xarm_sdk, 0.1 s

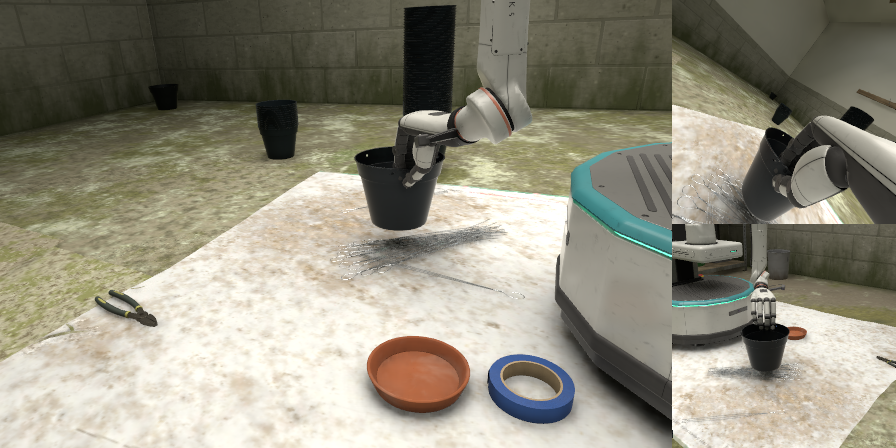R 617 -117 200, 33 -32 -89, 64 -61 46, 0, tips 22 56 176, 30 77 178, 6 74 176, -18 72 173, -39 79 155. Camera 355 817 503, 39 -84 -39, -92 -40 -5
arm.set_servo_cartesian([617.5, -116.9, 199.6, 152.6, 0.1, 46.3])
arm.set_gripper_position(0)
arm.move_thumb(22.1, 56.5, 175.6)
arm.move_index(29.6, 77.3, 178.2)
arm.move_middle(5.9, 73.8, 175.8)
arm.move_ring(-17.8, 71.9, 173.1)
arm.move_little(-39.1, 78.9, 155.2)

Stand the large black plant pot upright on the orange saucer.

arm.set_servo_cartesian([613.7, -63.6, 199.2, 152.6, 0.1, 49.2])
arm.move_thumb(22.9, 68.1, 171.5)
arm.move_index(29.0, 68.2, 175.0)
arm.move_middle(5.8, 73.9, 175.7)
arm.move_ring(-17.8, 72.5, 173.0)
arm.move_little(-38.3, 77.7, 154.8)
